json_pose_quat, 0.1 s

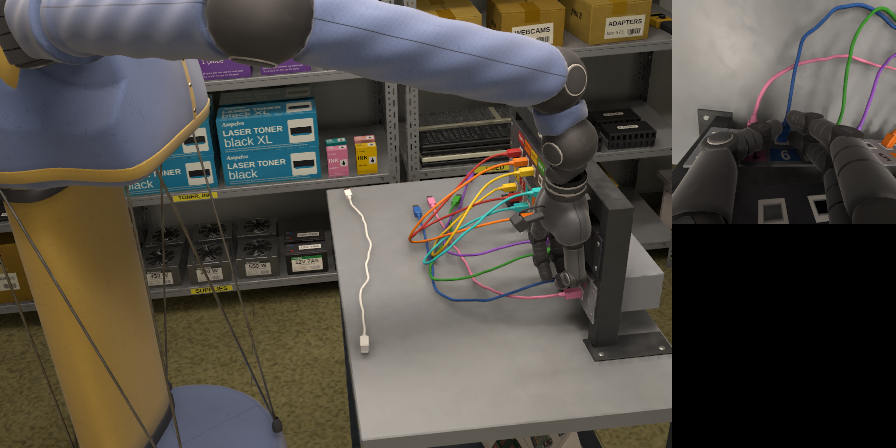R 909 -216 81, 0 22 -97, -46 87 20, 5, tips 0 -14 175, 15 12 177, -15 15 179. Base. Camera 883 -1335 802, -26 83 -49, 96 25 -7
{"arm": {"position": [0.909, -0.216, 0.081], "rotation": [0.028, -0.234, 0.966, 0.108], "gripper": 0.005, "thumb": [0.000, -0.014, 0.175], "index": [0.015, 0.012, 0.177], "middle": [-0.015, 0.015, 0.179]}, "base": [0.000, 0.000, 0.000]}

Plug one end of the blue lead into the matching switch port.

{"arm": {"position": [0.919, -0.212, 0.081], "rotation": [0.041, -0.236, 0.966, 0.100], "gripper": 0.000, "thumb": [0.000, 0.000, 0.169], "index": [0.015, 0.002, 0.173], "middle": [-0.015, 0.000, 0.173]}}
